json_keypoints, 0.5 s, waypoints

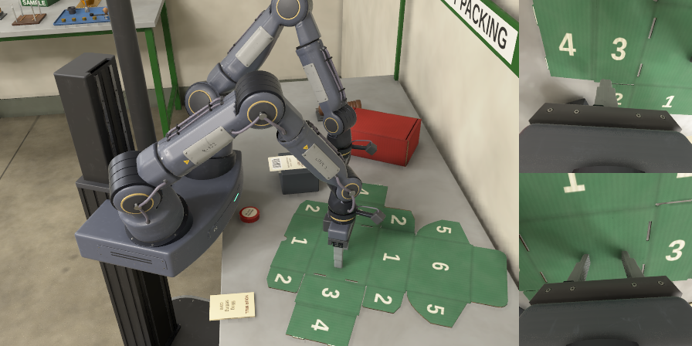R 480 8 15, 0 0 -100, 1 -100 0, 59. L 420 222 53, 0 -2 -100, 1 -100 2, 0. Base. Camera 686 -1029 986, -31 77 -56, 94 33 -6
{"right": {"points": [479.1, 7.5, 134.8, 479.3, 47.3, 14.9, 479.8, -31.9, 14.8]}, "left": {"points": [419.3, 224.8, 173.3, 419.8, 212.1, 53.5, 419.6, 232.1, 53.1]}, "base": [0.0, 0.0, 0.000]}

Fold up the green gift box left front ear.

{"right": {"points": [478.4, 4.0, 125.2, 478.0, 44.3, 5.3, 478.7, -35.8, 5.1]}, "left": {"points": [364.2, 232.4, 133.8, 363.6, 222.7, 13.8, 363.3, 242.9, 13.8]}}
